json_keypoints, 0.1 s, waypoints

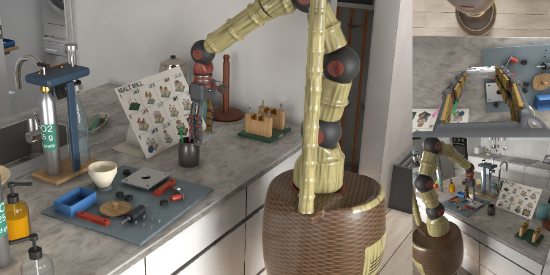R 444 76 211, -1 2 -100, -9 100 2, 69. Base. Camera -794 1714 990, 56 -75 -36, -80 -60 0
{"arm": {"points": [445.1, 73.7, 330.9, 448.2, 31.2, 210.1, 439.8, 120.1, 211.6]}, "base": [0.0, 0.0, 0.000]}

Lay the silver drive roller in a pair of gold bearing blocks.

{"arm": {"points": [451.6, 6.1, 352.3, 455.8, -34.2, 232.3, 447.4, 46.4, 232.4]}, "base": [0.0, 0.1, 0.001]}
